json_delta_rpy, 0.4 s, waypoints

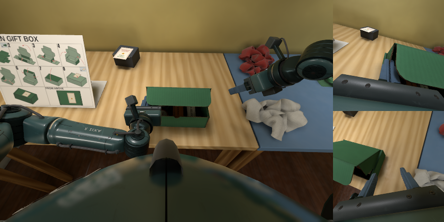R 471 -253 187, 50 28 -82, 47 -88 -1, 62. L 471 69 127, 97 -3 -26, -3 -100 2, 2. Base. Head 0 52. Camera 104 0 528, 62 0 -79, 0 -100 0

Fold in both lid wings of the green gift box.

{"right": {"position": {"x": 2.4, "y": 65.6, "z": 45.4}, "rotation": {"roll": -8.0, "pitch": 14.6, "yaw": 27.8}}, "left": {"position": {"x": -0.2, "y": 0.3, "z": 0.2}, "rotation": {"roll": -0.2, "pitch": -0.2, "yaw": 0.0}, "grip": 0.00}, "base": {"forward": -0.1, "left": 0.1, "turn_left": 0.0}, "head": {"pan": 0.0, "tilt": -0.1}}
